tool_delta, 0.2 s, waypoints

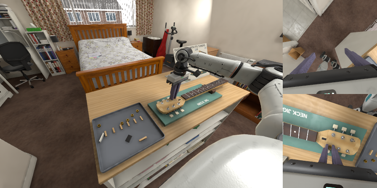R 200 401 475, 0 100 0, -82 0 -58, 15. L -470 264 51, 0 100 0, 17 0 99, 128. Base. Camera 466, 0 62 78, 100 0 0

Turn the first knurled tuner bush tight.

R500500500500500561486 L500500500500500501500 B500500500
